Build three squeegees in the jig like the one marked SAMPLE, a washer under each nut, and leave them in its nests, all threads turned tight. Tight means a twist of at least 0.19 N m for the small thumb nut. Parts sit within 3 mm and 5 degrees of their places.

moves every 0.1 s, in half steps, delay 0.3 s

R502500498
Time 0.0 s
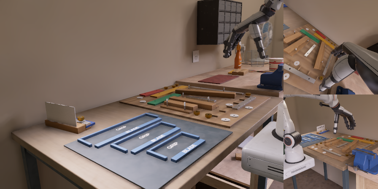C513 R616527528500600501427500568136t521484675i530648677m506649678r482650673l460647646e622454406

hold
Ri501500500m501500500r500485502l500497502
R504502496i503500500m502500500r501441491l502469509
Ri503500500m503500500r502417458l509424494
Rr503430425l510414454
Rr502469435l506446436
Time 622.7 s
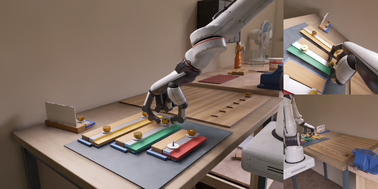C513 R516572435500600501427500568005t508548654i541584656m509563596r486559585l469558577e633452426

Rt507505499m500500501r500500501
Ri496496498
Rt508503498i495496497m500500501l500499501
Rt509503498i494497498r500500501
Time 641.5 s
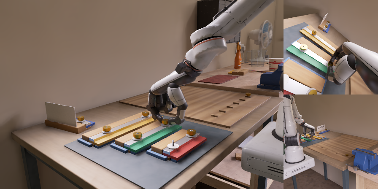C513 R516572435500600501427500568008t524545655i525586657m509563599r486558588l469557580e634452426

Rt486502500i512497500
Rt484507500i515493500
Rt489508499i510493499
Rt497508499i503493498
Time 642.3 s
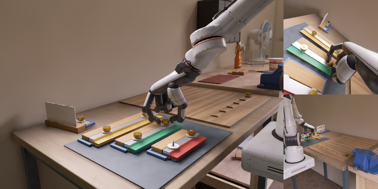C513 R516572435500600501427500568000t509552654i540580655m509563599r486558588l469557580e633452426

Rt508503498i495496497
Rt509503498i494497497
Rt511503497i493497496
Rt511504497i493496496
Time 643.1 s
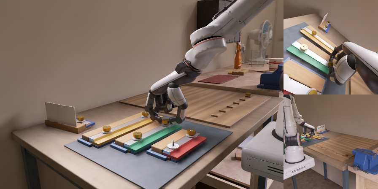C513 R516572435500600501427500568006t519547655i528585656m509563599r486558588l469557580e634452426

Rt502496500i499504500
Rt501496500i500504500
Rt496497500i504502500
Rt489501500i510499500
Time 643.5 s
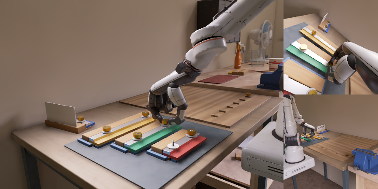C513 R516572435500600501427500568010t525544655i525588657m509563599r486558588l469557580e634452426

Rt484505500i514495500
Rt486507500i512493500
Rt493508499i505493499
Rt501508499i499492498
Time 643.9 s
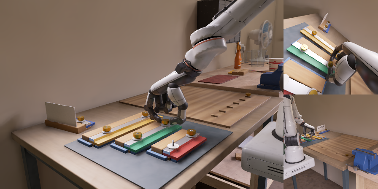C513 R516572435500600501427500568011t515544655i535588657m509563599r486558588l469557580e633452426

Rt506509498i495491497
Rt507506499
Rt507504499i495495498
Rt508503498i495495497
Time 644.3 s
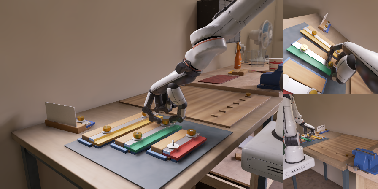C513 R516572435500600501427500568000t509552654i540580656m509563599r486558588l469557580e633452426

Rt508503498i494496497
Rt509504497i493496496
Rt510504497i493496496
Rt510505497i493495497
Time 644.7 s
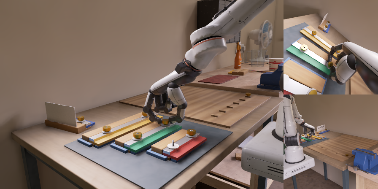C513 R516572435500600501427500568001t513550655i537582657m509563599r486558588l469557580e633452426

Rt510506497i495494497
Rt508507497
Rt504499500i498500500
Rt503497500i499503500
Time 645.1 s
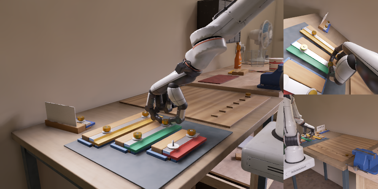C513 R516572435500600501427500568006t522547655i527585657m509563599r486558588l469557580e634452426

Rt502495500i499505500
Rt498496499i501504499
Rt491499500i507501500
Rt485504500i513496500
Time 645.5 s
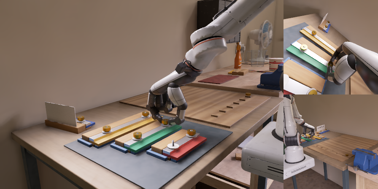C513 R516572435500600501427500568011t526543655i525588657m509563599r486558588l469557580e634452426

Rt484507500i514493500
Rt490508500i508493500
Rt498508499i501493499
Rt505509499i496492498
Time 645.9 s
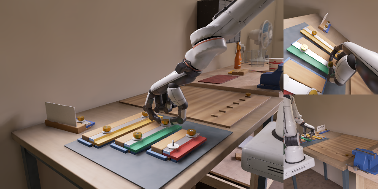C513 R516572435500600501427500568008t511545655i538586657m509563599r486558588l469557580e633452426

Rt507508498i495491497
Rt507504499i496494498
Ri496495497
Rt508503498i495496497
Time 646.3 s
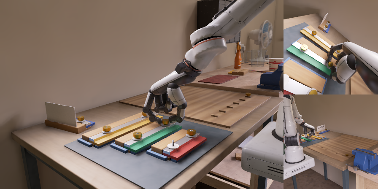C513 R516572435500600501427500568000t510553654i539580656m509563599r486558588l469557580e633452426

Rt509502498i494497497
Rt511503497i493497496
Rt511504497i493496496
Rt510505497i493495497
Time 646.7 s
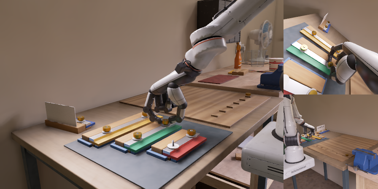C513 R516572435500600501427500568001t513550655i536582657m509563599r486558588l469557580e633452426

Rt509506497
Rt508507497
Rt504498500i499502500
Rt503496500i499505500
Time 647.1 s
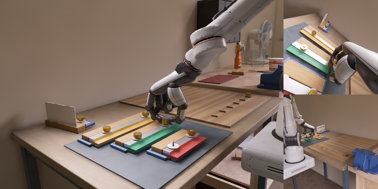C513 R516572435500600501427500568007t522546655i526585657m509563599r486558588l469557580e634452426

Rt501496500
Rt495498499i505502499
Rt487502500i511498500
Rt484506500i515494500
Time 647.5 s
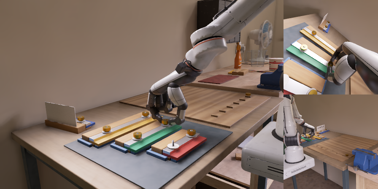C513 R516572435500600501427500568013t526542655i525590657m509563599r486558588l469557580e634452426

Rt487508500i511493500
Rt495507499i504493499
Rt502508499i497492498
Rt506509498i494491497
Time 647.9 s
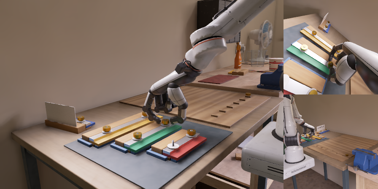C513 R516572435500600501427500568006t509547654i540585657m509563599r486558588l469557580e633452426

Rt507506499
Rt507504499i496495498
Rt508503498i496496497
Rt509503498i494496497
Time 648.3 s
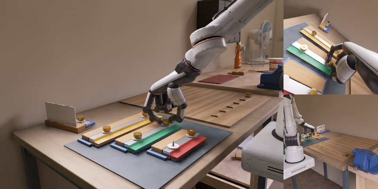C513 R516572435500600501427500568000t510553654i539580656m509563599r486558588l469557580e633452426

Rt510503498i493496497
Rt511504498i493496497
Rt511505497i493495496
Rt511506497i495494496
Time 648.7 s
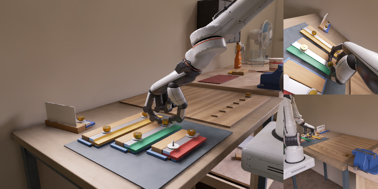C513 R516572435500600501427500568003t514549655i534583657m509563599r486558588l469557580e633452426

R502502496t509507497
Rt505499500i499500500
Rt502496500i499503500
Rt501495500i499504500
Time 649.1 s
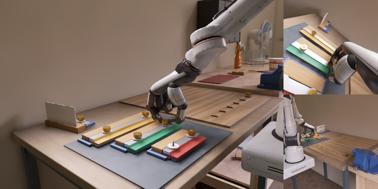C513 R516572435500600501427500568007t523546655i526586657m509563599r486558588l469557580e634452426

Rt497497499i502503499
Rt490500499i509500499
Rt485505500i514496500
Rt485507500i513493500
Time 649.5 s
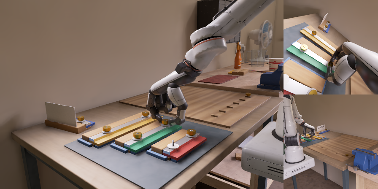C513 R516572435500600501427500568014t525542655i525590656m509563599r486558588l469557580e633452426

Rt492508500i507493500
Rt500508499i500492498
Rt506509499i496491498
Rt507508498i495492497
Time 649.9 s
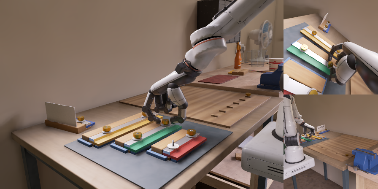C513 R516572435500600501427500568004t507548654i541583656m509563599r486558588l469557580e633452426

Rt506505499i495494498
Rt507503498i494496497
Rt508503498i494496497
Rt510503498i494496497
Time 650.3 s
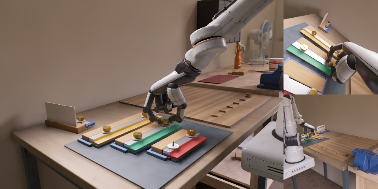C513 R516572435500600501427500568000t510553654i539580656m509563599r486558588l469557580e633452426

Rt510504497i494496496
Rt510504497i493495497
Rt510505497i494495497
Rt509506497i496494497
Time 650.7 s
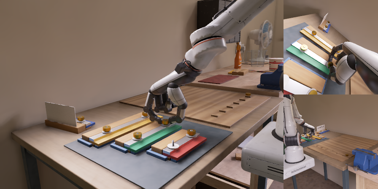C513 R516572435500600501427500568004t516548655i533584657m509563599r486558588l469557580e633452426

hold
Rt503498500i499502500
Rt501495500i499505500
Rt499495500i500505500
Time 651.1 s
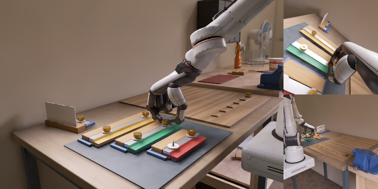C513 R516572435500600501427500568007t525546655i525585657m509563599r486558588l469557580e634452426

Rt493498500i506502500
Rt486503500i512497500
Rt484507500i515493500
Rt489508499i510493499
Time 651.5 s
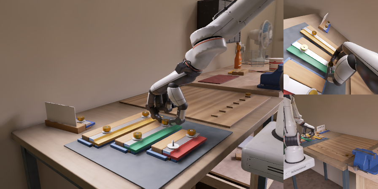C513 R516572435500600501427500568014t525542655i525590657m509563599r486558588l469557580e633452426

Rt497508499i503493499
Rt504508499i497492498
Rt506508498i494491497
Rt506505499i495494498
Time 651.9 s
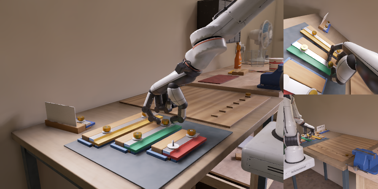C513 R516572435500600501427500568002t508550654i541582656m509563599r486558588l469557580e633452426

Rt506504499
Rt508503498i495496497
Rt509502498i494497497
Rt510503498i493497497
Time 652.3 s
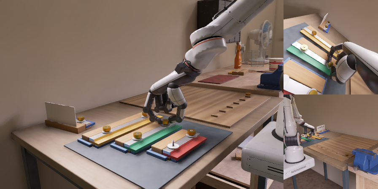C513 R516572435500600501427500568000t510552654i538580657m509563599r486558588l469557580e633452426

Rt511504497i493496496
Rt511505497i494495496
Rt510506497i495494497
Rt508507497
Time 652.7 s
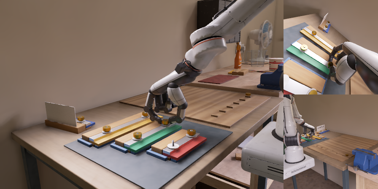C513 R516572435500600501427500568005t517548655i531584657m509563599r486558588l469557580e633452426

Rt504499500i498501500
Rt503496500i500504500
Rt502496500i500504500
Rt496498499i504503499
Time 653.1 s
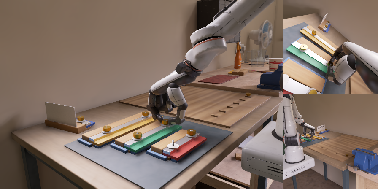C513 R516572435500600501427500568008t524545655i525586657m509563599r486558588l469557580e634452426

Rt488501500i510499500
Rt483505500i514495500
Rt486507500i512493500
Rt494508499i505493499
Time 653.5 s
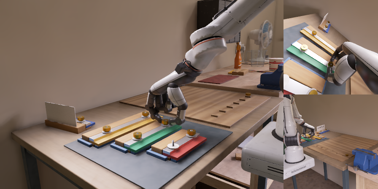C513 R516572435500600501427500568013t520542654i530590656m509563599r486558588l469557580e633452426

Rt502508499i499492498
Rt506509498i495491497
Rt507506499i495493498
hold
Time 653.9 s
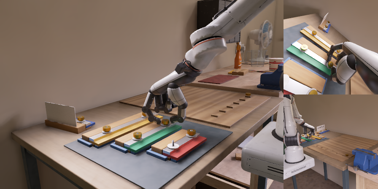C513 R516572435500600501427500568000t508551654i540581656m509563599r486558588l469557580e633452426

Rt508504498i495495497
Rt509503498i494496497
Rt510503498i493496497
Rt511504497i493496496
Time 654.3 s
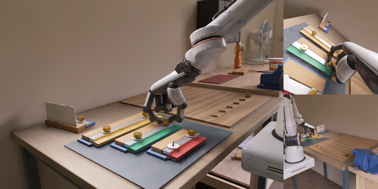C513 R516572435500600501427500568000t511552654i538581657m509563599r486558588l469557580e633452426

Rt511505497i493495496
Rt511506497i494494496
Rt509507497
R502502496t505499500i498500500
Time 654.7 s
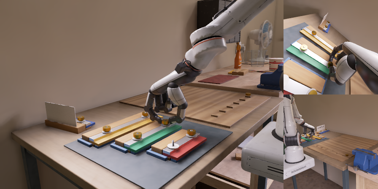C513 R516572435500600501427500568006t518547655i530585657m509563599r486558588l469557580e633452426

Rt502497500i499503500
Rt501495500i499504500
Rt498496500i501503500
Rt492499500i508501500
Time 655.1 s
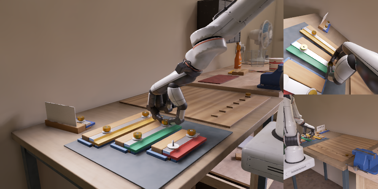C513 R516572435500600500427500568009t525545655i525587657m509563599r486558588l469557580e633452426

Rt485504500i513497500
Rt484508500i514493500
Rt490508499i508493499
Rt499508499i502492498
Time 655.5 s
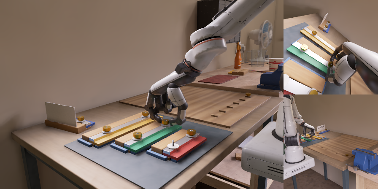C513 R516572435500600501427500568012t517542655i533589657m509563599r486558588l469557580e633452426

Rt505508498i496492497
Rt507508498i495492497
Rt506505499i495495498
Rt507503499
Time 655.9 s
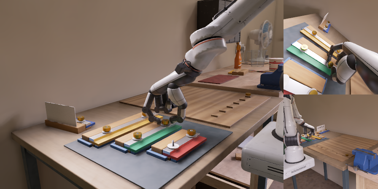C513 R516572435500600501427500568000t509552654i540580655m509563599r486558588l469557580e633452426

Rt508503499i495496498
Rt509503498i494496497
Rt510503497i493497497
Rt511504497i493496497
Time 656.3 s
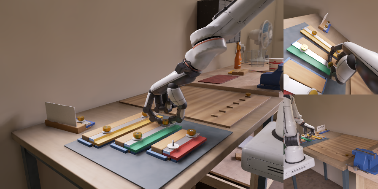C513 R516572435500600501427500568000t512551655i537581656m509563599r486558588l469557580e633452426

Rt510505497i494495497
Rt509506497i496494497
Rt507507497
Rt504498500i499502500
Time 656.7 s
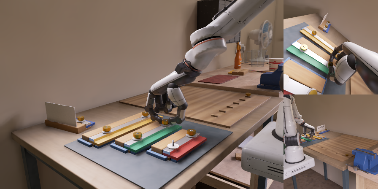C513 R516572435500600501427500568006t520547655i528585657m509563599r486558588l469557580e633452426

Rt502496500i499505500
hold
Rt494498500i504502500
Rt487501500i511498500
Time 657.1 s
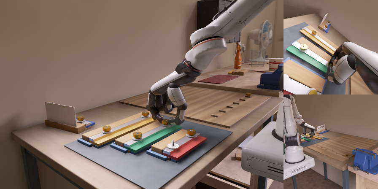C513 R516572435500600501427500568010t525544655i525587657m509563599r486558588l469557580e633452426

Rt483505500i515494500
Rt487508500i511493500
Rt495508499i504493499
Rt503508499i498492498
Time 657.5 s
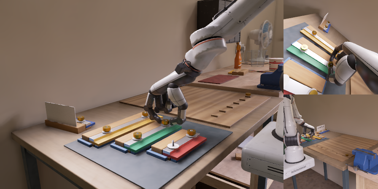C513 R516572435500600501427500568010t513544655i536587657m509563599r486558588l469557580e633452426

Rt507509498i495492497
Rt507505499
Rt507504499i496495498
Rt507503498i495496497
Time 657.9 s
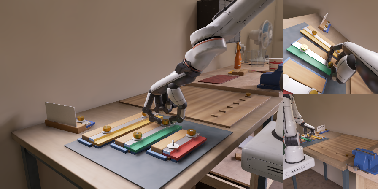C513 R516572435500600501427500568000t509552654i539579656m509563599r486558588l469557580e633452426

Rt509503498i494496497
Rt510503498i493497497
Rt511504497i493496496
Rt511505497i493495497
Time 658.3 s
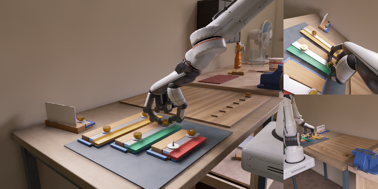C513 R516572435500600501427500568001t512550655i536582657m509563599r486558588l469557580e633452426

Rt511506497i495494497
hold
Rt505500499i499501499
Rt503497499i499503499
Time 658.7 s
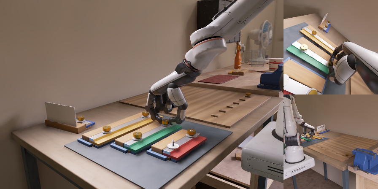C513 R516572435500600501427500568007t521546655i527585657m509563599r486558588l469557580e633452426

Rt502496500i499504500
Rt497497500i502503500
Rt490500500i509500500
Rt484504500i514496500
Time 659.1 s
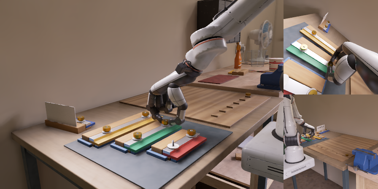C513 R516572435500600501427500568012t526543654i525589656m509563599r486558588l469557580e633452426

Rt485507500i513493500
Rt492508500i507493500
Rt500508499i500492499
Rt506509498i496491497
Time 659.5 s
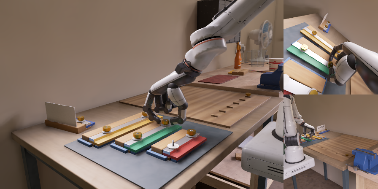C513 R516572435500600501427500568008t510545655i539586657m509563599r486558588l469557580e633452426

Rt507508498i495492497
Rt507505498i495494497
Rt507504498i494495497
Rt509503498i494496497
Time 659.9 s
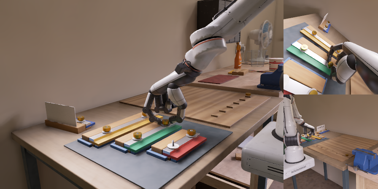C513 R516572435500600501427500568000t509552654i540580656m509563599r486558588l469557580e633452426

Rt510503498i493496497
Rt511504497i493496496
Rt510505497i493495496
Rt509506496i494494496
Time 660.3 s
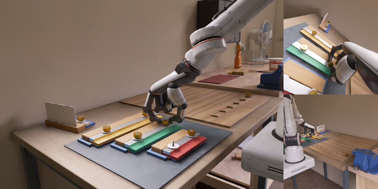C513 R516572435500600501427500568003t514549655i535583657m509563599r486558588l469557580e633452426

Rt508507497
Rt507507497i499493497
Rt503498500i499502500
Rt501495500i499505500
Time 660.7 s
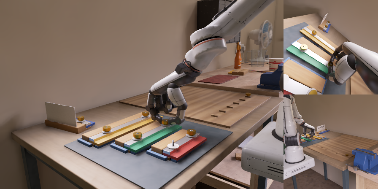C513 R516572435500600501427500568007t522546655i526585657m509563599r486558588l469557580e633452426

Rt499495500i500504500
Rt493498500i506502500
Rt487503500i513497500
Rt484507500i515494500
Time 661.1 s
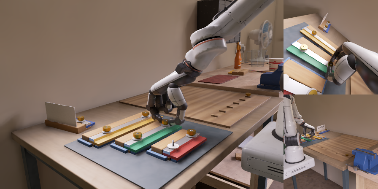C513 R516572435500600501427500568013t525542655i525590657m509563599r486558588l469557580e633452426

Rt489508499i510493499
Rt496508499i502493499
Rt504508499i497492498
Rt506508498i494491497
